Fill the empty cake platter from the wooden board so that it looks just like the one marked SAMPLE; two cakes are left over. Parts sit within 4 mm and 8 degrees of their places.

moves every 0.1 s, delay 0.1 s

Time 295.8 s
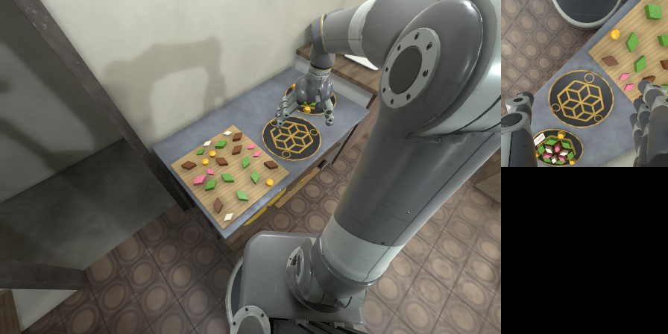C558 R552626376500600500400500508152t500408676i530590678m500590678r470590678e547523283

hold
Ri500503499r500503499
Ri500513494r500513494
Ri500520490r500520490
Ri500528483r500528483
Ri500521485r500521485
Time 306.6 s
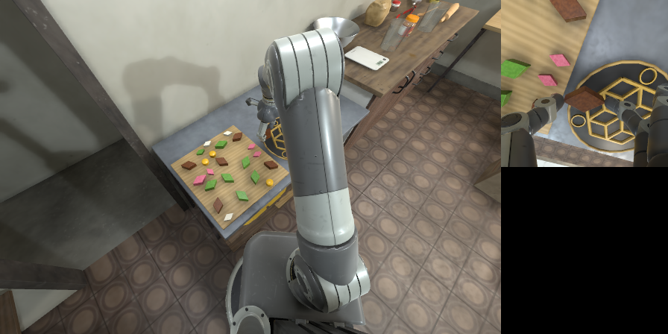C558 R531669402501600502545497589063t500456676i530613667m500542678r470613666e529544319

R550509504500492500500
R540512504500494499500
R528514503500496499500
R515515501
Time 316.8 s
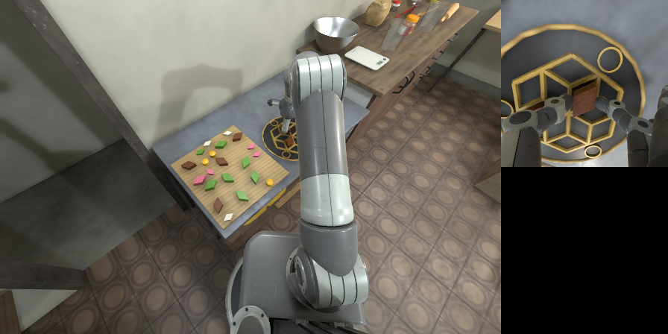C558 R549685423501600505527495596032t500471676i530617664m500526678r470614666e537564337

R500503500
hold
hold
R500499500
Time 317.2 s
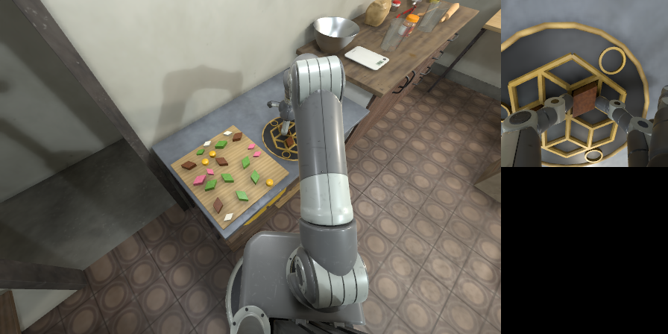C558 R549686423501600505527495596032t500471676i530617664m500526678r470614666e537564337

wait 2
R500500500t500501500i500501500m500499500
R500501500t500499500i500501500m500499500
R500500500t500498500m500501500
R500498500t500497500m500503500
R500494500t500496500i500499501m500504500
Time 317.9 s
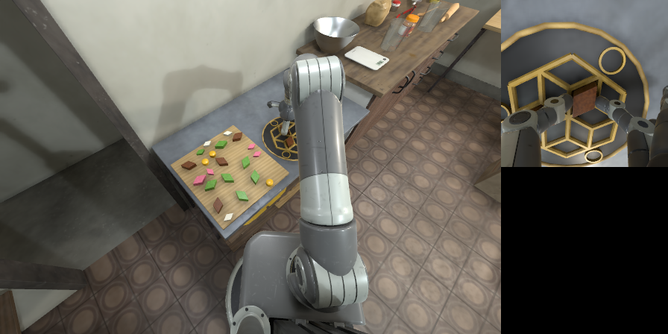C558 R549686423501600505527495596034t500470676i530618663m500527678r470614666e537564337

R500489500i500501500m500505500r500501499
R498482499i500504497r500506496
R495477498i500506495r500508494
R482474496500496500500t500499500i500505496r500508494
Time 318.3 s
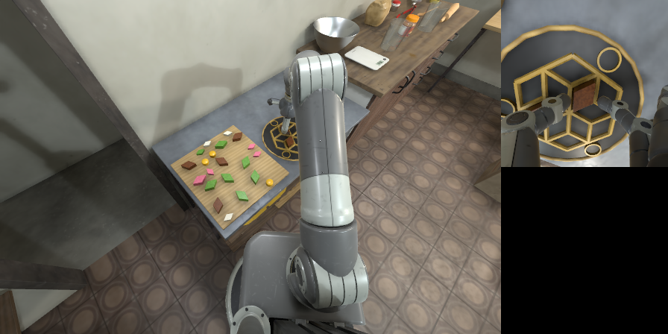C558 R549680423501600505527495596042t500466676i530618663m500532678r470618663e537560334

R467476493500493500500i500505496r500504496
R455483490499490499500i500503497r500505496
R449490489499487499500i500503497
R446496489500486500500i500503497
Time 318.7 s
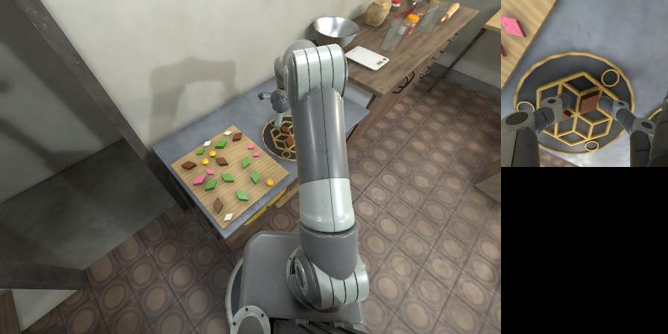C558 R533671420501600505515495599043t500466676i530622660m500532678r470622659e530554329

R446499488500486500500i500505496
R446503488499486500500
R448506489499486500500i500503497
R453508490500488500500
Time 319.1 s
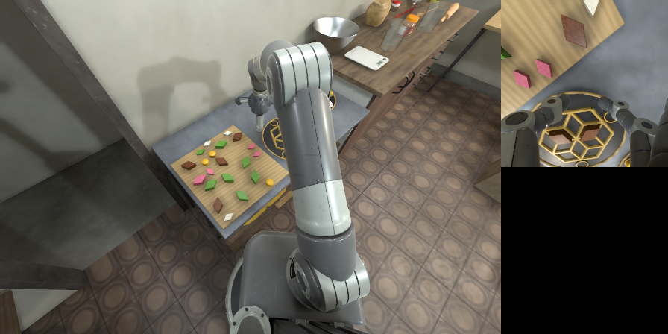C558 R509671415500600505493495600043t500466676i530625657m500532678r470625657e521554327

R460508491500491500500
R468507492500493501500
R476507495500495501500
R486506497
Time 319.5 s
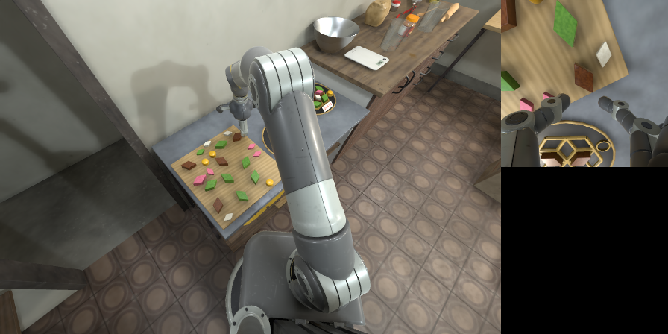C558 R492674412499600505480495598043t500466676i530625657m500532678r470625657e516556326

R491504498500499500500
R496502499
hold
hold
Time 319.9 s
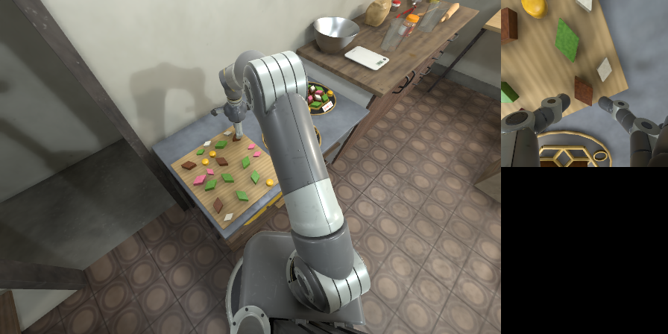C558 R488676411499600505478495597043t500466676i530625657m500532678r470625657e514557326

R500506500
R500513500
R500516500500499500500
R500515500
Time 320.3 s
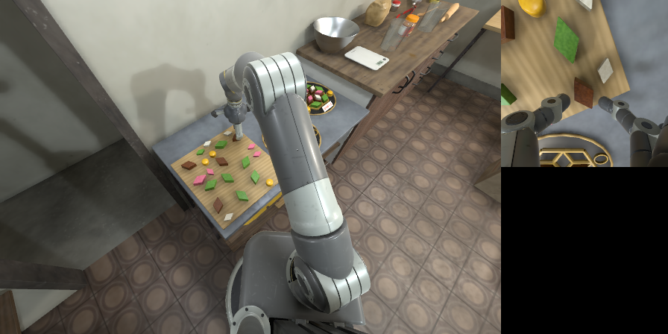C558 R488680411499600505478495597043t500466676i530625657m500532678r470625657e514559328

R500511500
R500507500
hold
R501501500
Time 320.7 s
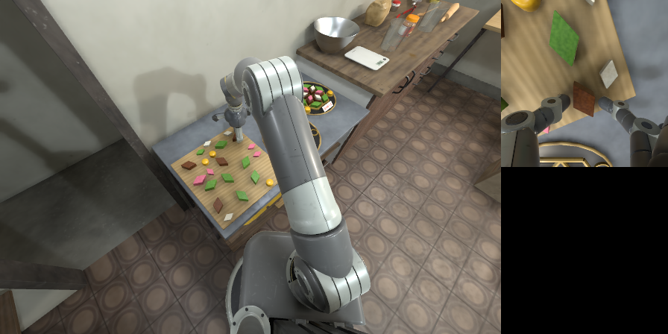C558 R488684411499600505477495597043t500466676i530625657m500532678r470625657e514561329

hold
hold
Rt500504500m500495500
Rt500505500
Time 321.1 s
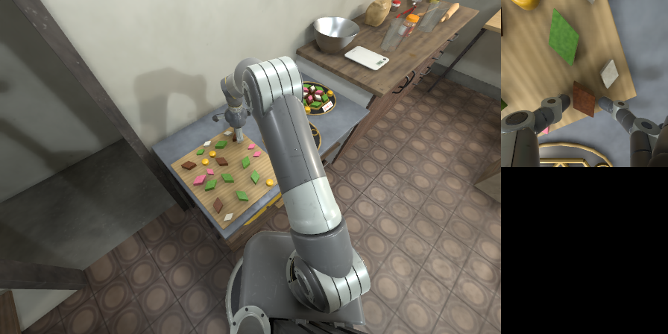C558 R488684411499600505477495597042t500466676i530625657m500531678r470625657e514561329

Rt500505500m500495500
Rt500505500m500495500
Rt500505500m500495500
Rt500501500m500499500
Rt500502499i500497503m500496498r500497503
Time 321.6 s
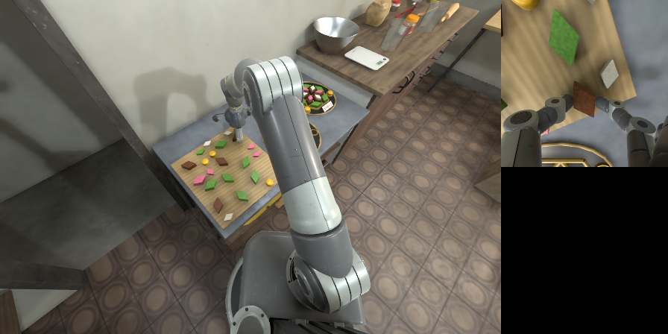C558 R488684411499600505477495597032t500471676i530625657m500526679r470625657e514561329

Ri500493506r500495504
R500499500t500503499m500494498r500495504
R500495500m500495499r500496503
R500489500i500495503r500494505
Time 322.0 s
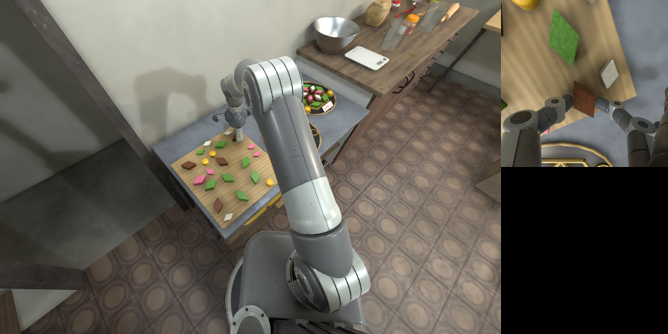C558 R488683411499600505477495597031t500471676i530619662m500525678r470619661e514560329

R502480500i500495504r500494504
R507474500500501500500
R523474501500503500500
R539478503500506500500
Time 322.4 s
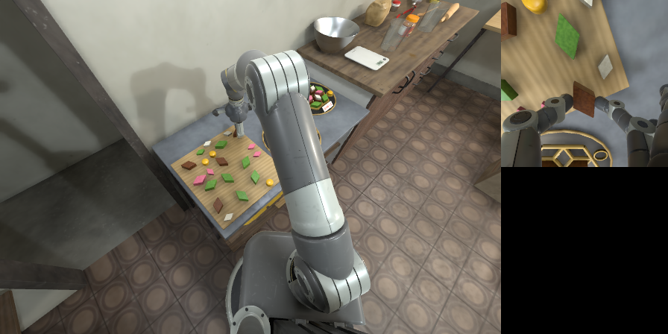C558 R493674412499600506479494598031t500471676i530614666m500525678r470613666e517555326

R552485504500510500500
R557490505499512500500
R559494505499513500500e519494500
R559497505500514500500e518496501
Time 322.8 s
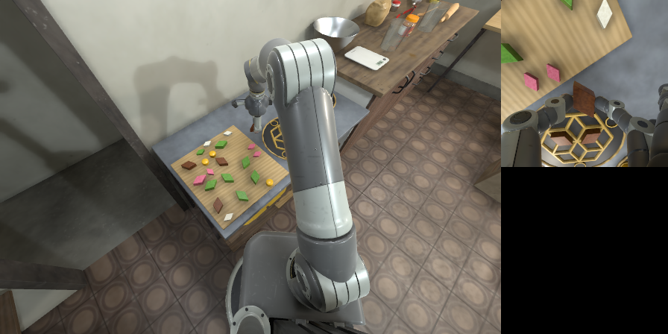C558 R517669413500600505497495600031t500471676i530614666m500525678r470613665e526550324

R560499504500514500500e519498503
R560500504500514500500
R559503505500514500500
R558505505500514499500
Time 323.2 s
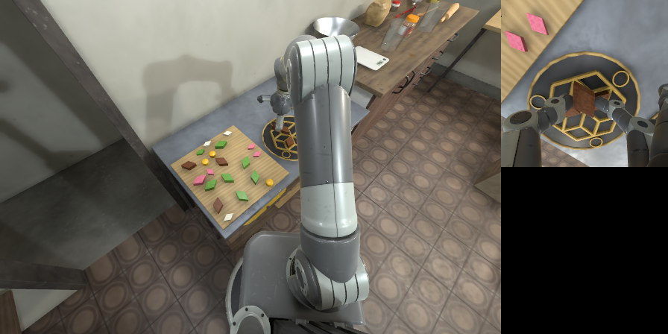C558 R544669415501600505519495598031t500471676i530614666m500525678r470613665e535550326

R553507504500512499500
R547510503500509500500
R537512503500507500500
R527513502500505500500
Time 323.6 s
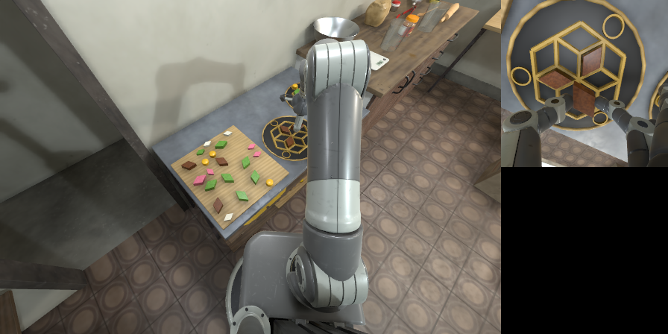C558 R565673416502600504534495594031t500471676i530614666m500525678r470613665e543554330

R514514501
R505513501
R500510500
R499505500
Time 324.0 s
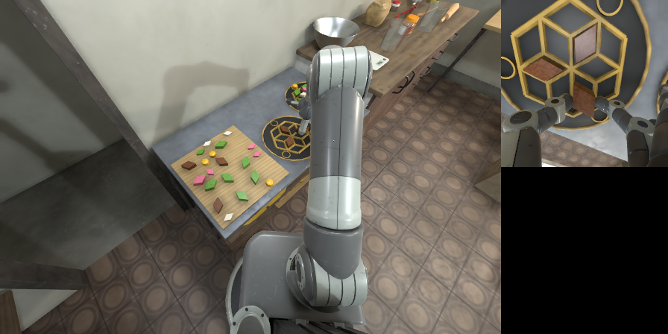C558 R569679416502600504535495593031t500471676i530614666m500525678r470613665e545557332

hold
hold
R499505501501499500500
R499511502501498500500
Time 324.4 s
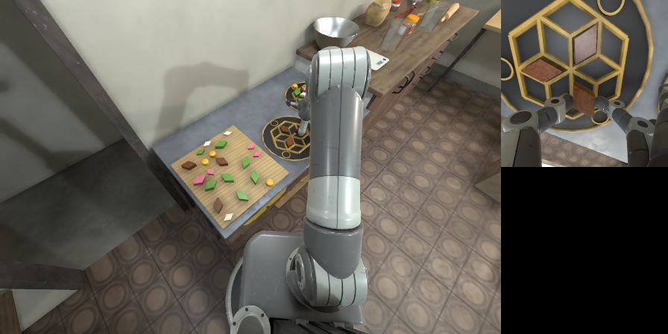C558 R569680417502600505535495594031t500471676i530614666m500525678r470613665e545558333

R500513501500498500500
R500511500
R500508500
R500505500
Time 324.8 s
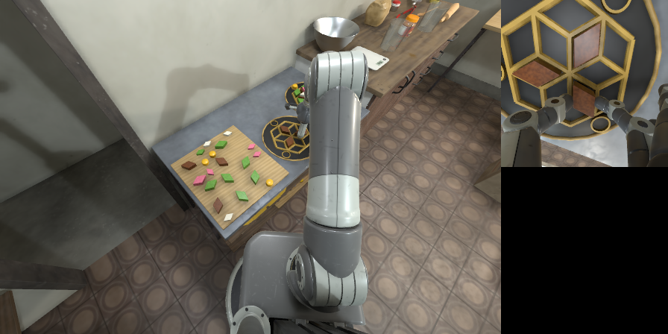C558 R568685417502600505533495594031t500471676i530614666m500525678r470613665e546560335

hold
R500501500
hold
hold
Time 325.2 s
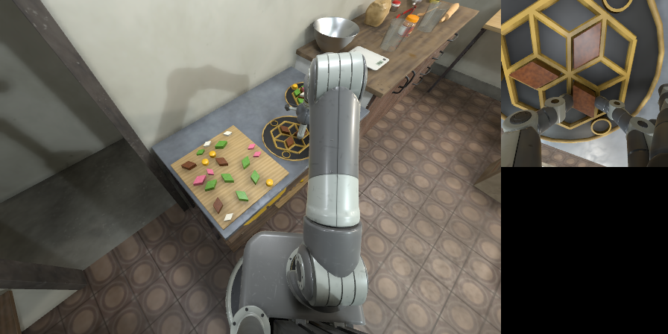C558 R568686417502600505533495594031t500471676i530614666m500525678r470613665e546561335

Rm500497499r500500501
Rt500501500m500499500r500500501
Rt500499500m500501500r500499500
R500499500t500498500m500502500r500499500
R500494500t500496500m500503500
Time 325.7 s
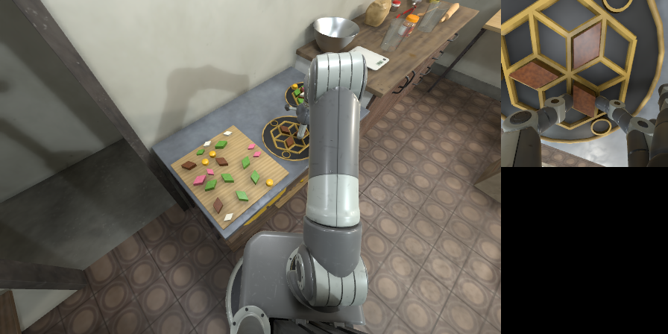C558 R568686417502600505533495594033t500470676i530614666m500527678r470612666e546561335

R500488499t500495500m500504500
R498480497i500505496m500505500r500506496
R494474493500501500500i500508494r500509494
R482474481500504500500i500509493r500509493
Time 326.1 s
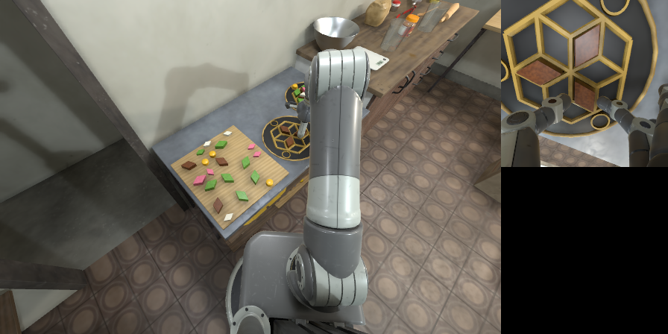C558 R568679416502600506533494594042t500466676i530616664m500531678r470616664e544555331

R471478468499507500500i500506495r500505495
R463484459499511500500i500503497r500502498
R459491455499514500500r500505496
R457496453499515500500i500502498r500505496
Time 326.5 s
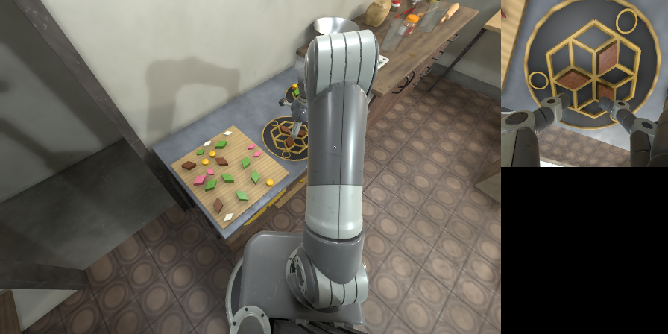C558 R554671402502600506546494589044t500465676i530622659m500533678r470620661e535542318

R457498453499515500500i500504496r500504496
R457500452499516500500r500501499
R457502453499516500500r500502498
R457505453499516500500i500503497
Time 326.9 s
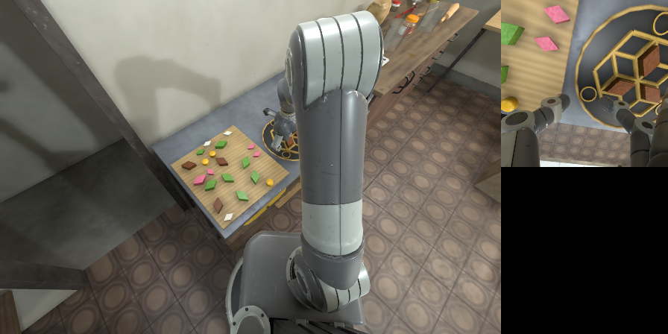C558 R535670381503600505566494575044t500465676i530622660m500533678r470622659e525534303

R458507454499515500500
R462507458499512500500
R468507465499510500500
R475508473499507500500i500503497
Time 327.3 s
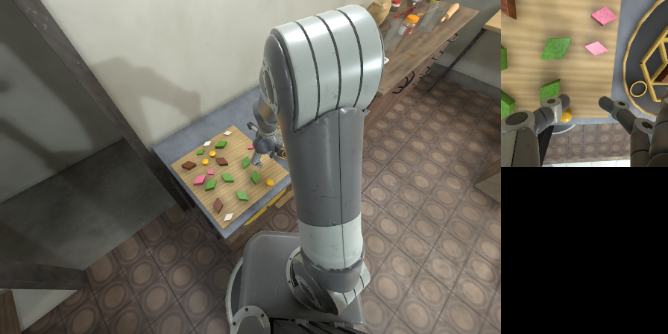C558 R517673362504600504580494559044t500465676i530621661m500533678r470623659e518530293

R482508479499504500500
R488505486499503500500
R493503492i500503497
R496502496
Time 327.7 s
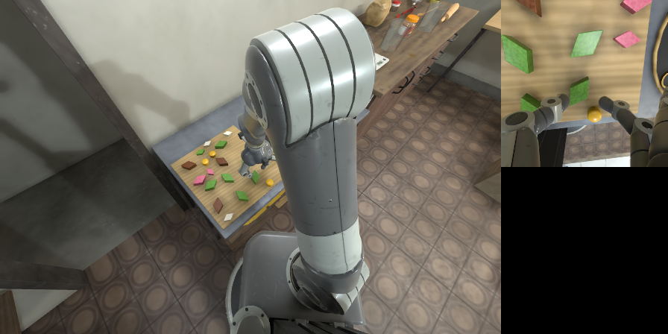C558 R509676354505600503584494554044t500465676i530619662m500533678r470623659e515530290

R499501499i500503497
Ri500503497
Ri500503497
R500501500i500503497
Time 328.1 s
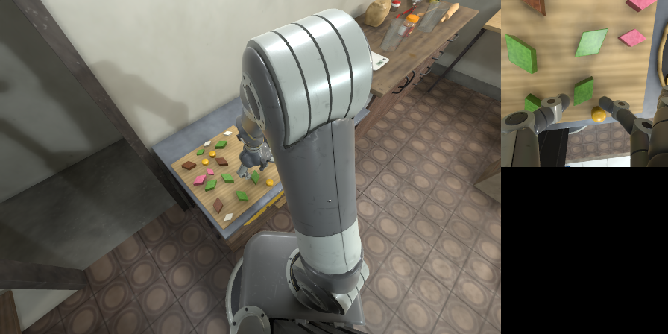C558 R509676353505600503584494554044t500465676i530617664m500533678r470623659e515530290

R500507500500501501500i500504496
R500513500
R501515500500501500500i500506495
R501514500
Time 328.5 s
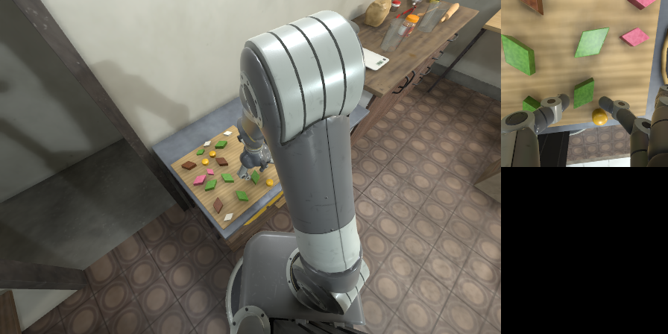C558 R509680353504600503585495553044t500465676i530615665m500533678r470623659e513532293

R500511500
R500507500i500505496
R500503500i500505496
Ri500505496
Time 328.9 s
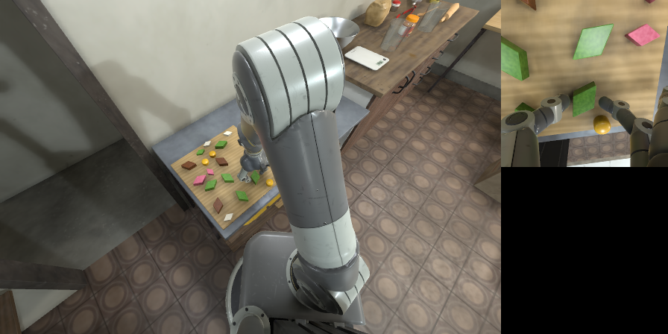C558 R509684353504600503585495552044t500465676i530619662m500533678r470623659e512534296

Ri500504496
Ri500503497
Rt500505500m500495500r500502498
hold
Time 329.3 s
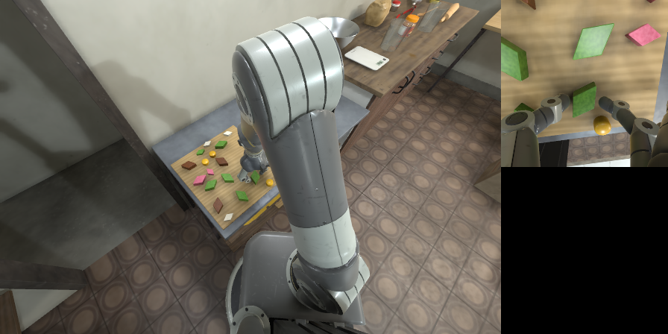C558 R509684353504600503585495552044t500465676i530624658m500533678r470623659e512534296

Rt500505500m500495500
Rt500505500m500495500
Rt500505500m500495500
Rt500502500m500495500
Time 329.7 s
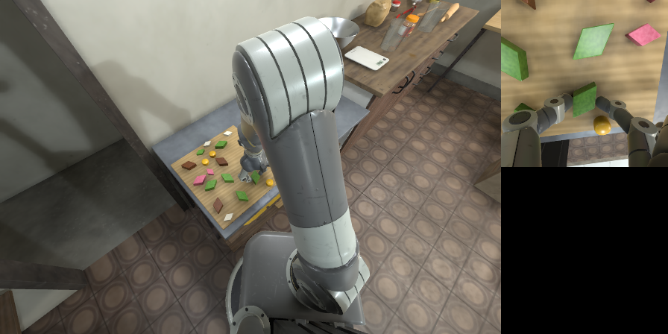C558 R509684353504600503585495552032t500471676i530624657m500526678r470622659e512534296

Rt500502499i500499501m500496499r500502498
Ri500495505r500499501
Rt500503499i500493506r500498502
R500495500r500498502
R500488500
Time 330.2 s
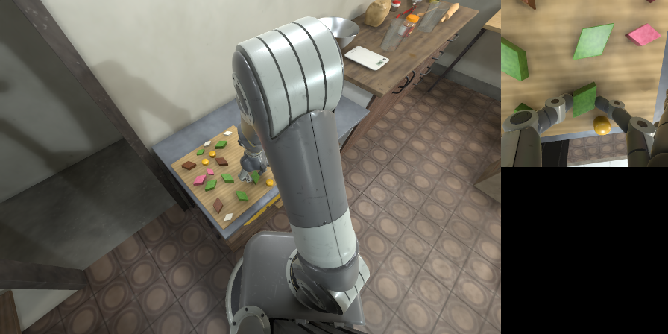C558 R509684353504600503585495552032t500471676i530619662m500526678r470620661e513533295

R502479501i500496503r500498501
R505473506500498500500
R514474521500493500500
R523479536500487500500i500497502r500503498
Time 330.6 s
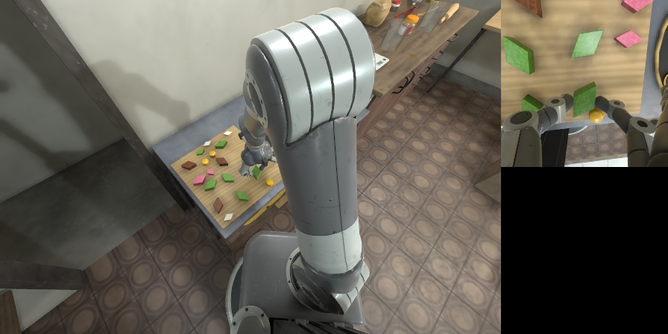C558 R512673358504600504582495557031t500471676i530615665m500526678r470613666e518529291

R530486547499482500500
R534492551500478500500
R536498553500476500500
R536502552500476500500
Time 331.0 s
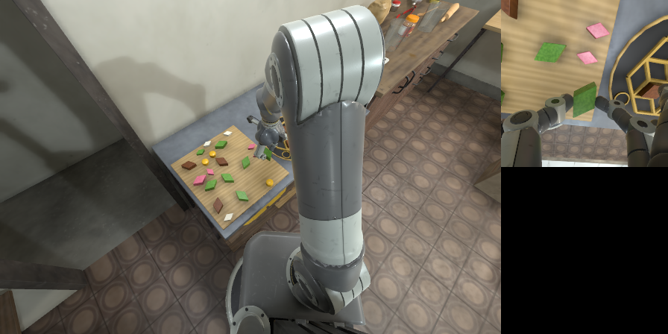C558 R527669379503600504560495580031t500471676i530613666m500526678r470617664e524534303

R532506548501479500500e512520534
R528508542501482500500
R522511533501486500500
R516514525501491500500
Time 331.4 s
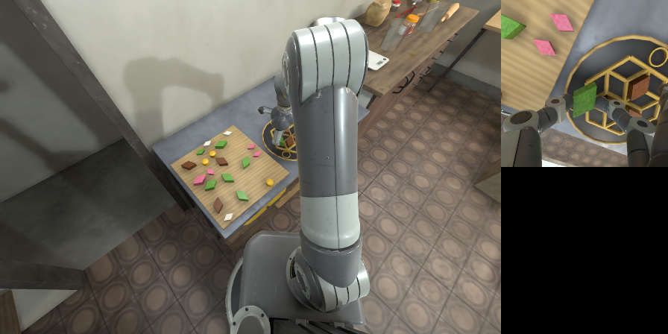C558 R540673398502600504535496594031t500471676i530613666m500526678r470617664e530543317

R508515513501496500500
R502514504
R500510500
R500506499501500500500
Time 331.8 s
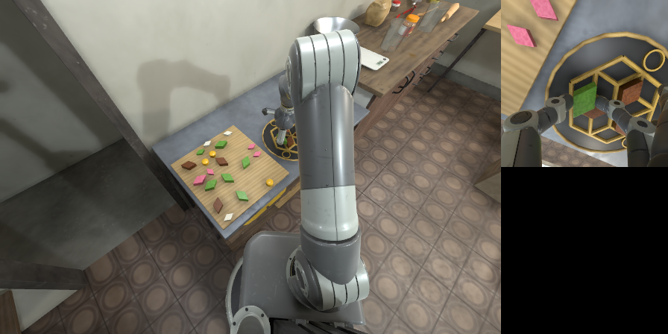C558 R542678401501600504531495595031t500471676i530613666m500526678r470617664e532547322

R500503499
hold
hold
R500505500
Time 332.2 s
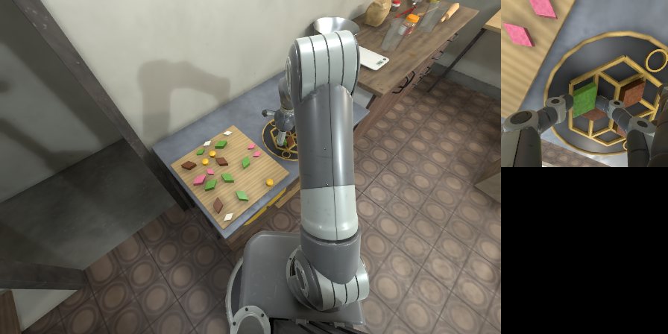C558 R542679401501600505531495595031t500471676i530613666m500526678r470617664e532547322

R499510500
R499512501
R500511501
R500508500
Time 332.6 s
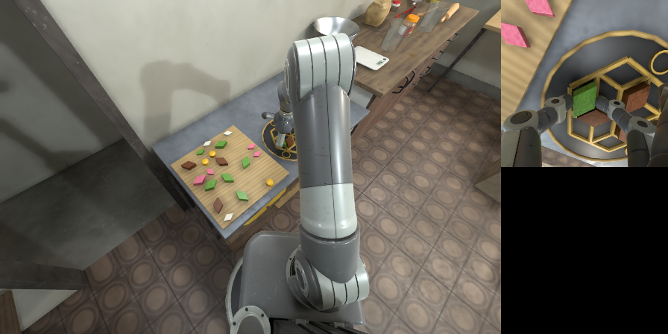C558 R542684401501600505531495595031t500471676i530613666m500526678r470617664e532549325

R500505499
R500502499
R500501500
hold
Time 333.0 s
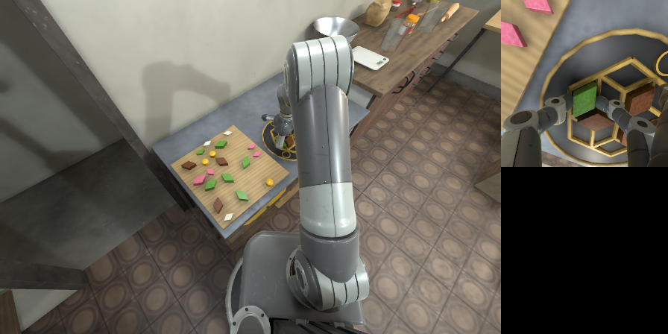C558 R542686401501600505531495595031t500471676i530613666m500526678r470617664e532550325

hold
Rt500502500m500497499
R500500500t500501500m500499500r500501500
Rt500499500m500501500
R500499500t500498500m500502500
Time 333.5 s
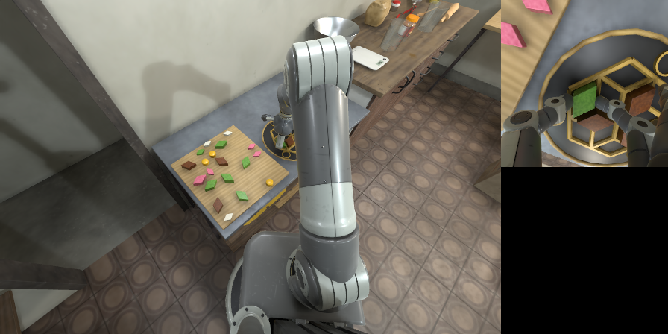C558 R542686401501600505531495595033t500471676i530613666m500527679r470617664e532550326

R500494500t500496500m500504500
R500488499t500495500m500505500r500499501
R498480498i500506496m500505500r500504497
R493475494500499500500i500508494r500505496
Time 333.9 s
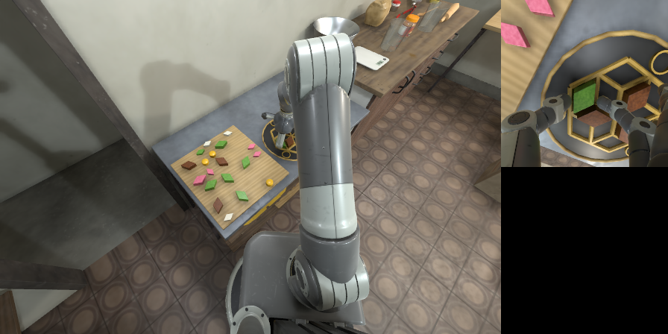C558 R541681401501600505531495595042t500466676i530615665m500531679r470618663e532547323

R479475485500497500500i500508493r500506495
R466479475500495499500i500505495r500504496
R457485468500492499500i500503497r500503497
R453491465499491500500i500506495m500500499
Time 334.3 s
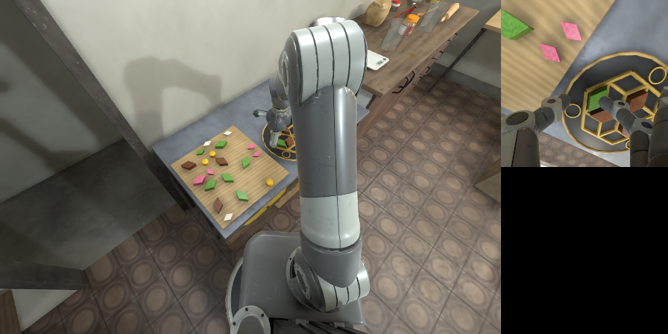C558 R528671391501600506523494597045t500465676i530618663m500533679r470621660e527539312

R451495464499490500500r500505496
R450497464499489500500i500507493
R451498464499488500500i500503497r500503497
R451500463499487500500i500502498
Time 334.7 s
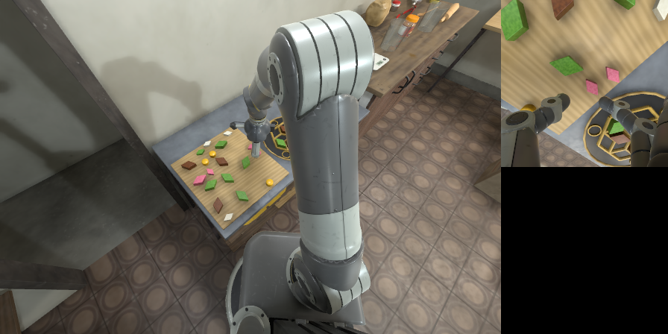C558 R505670375501600506507494600044t500465676i530622660m500533678r470625657e521533301

R451502463499488500500
R450503464500488500500i500505496
R450505464500489500500
R452506464499490500500i500502498
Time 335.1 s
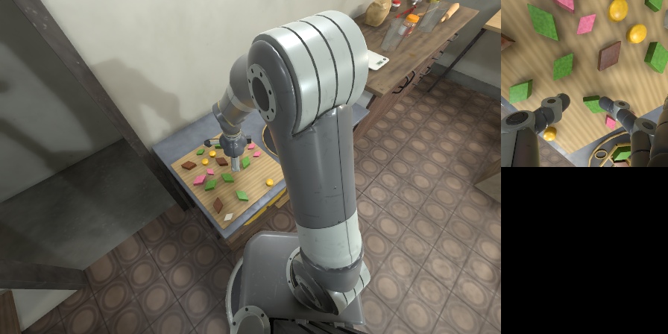C558 R483671360500600506488494599044t500465676i530624657m500533678r470625657e515532294

R457507467499491501500
R463508472500492501500
R471507479500495500500
R478506484499497500500
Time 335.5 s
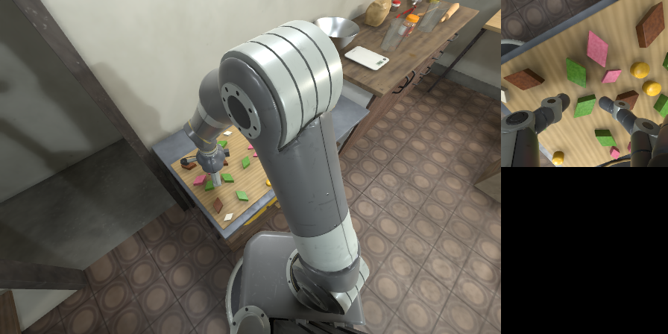C558 R466674347500600506477494597044t500465676i530625657m500533678r470625657e508533291

R485505489499498501500
R492503494500498501500
R497502497
hold
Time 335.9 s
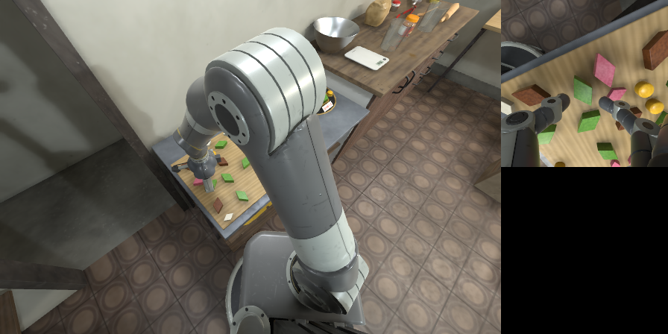C558 R461676344499600505474495596044t500465676i530625657m500533678r470625657e506534291

R500500500
hold
R500500500
R501506500
R501513500500499500500
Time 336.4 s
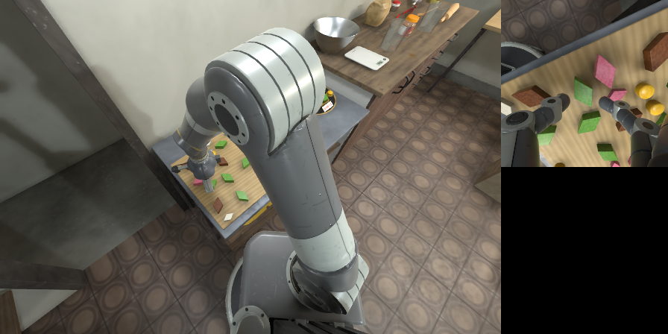C558 R461677344499600505474495596044t500465676i530625657m500533678r470625657e506534291

R500516501
R500514500
R500510500
R500507500
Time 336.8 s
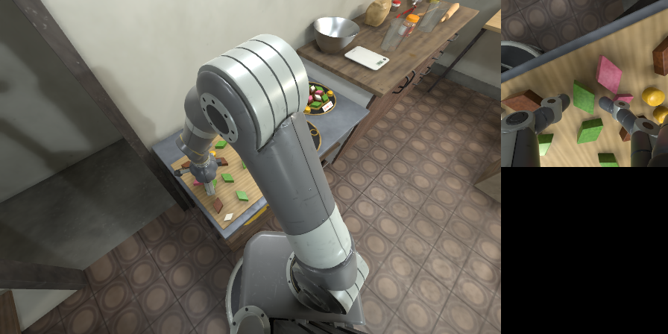C558 R461683344499600505473495596044t500465676i530625657m500533678r470625657e503537294

hold
hold
hold
Rt500505499m500496500
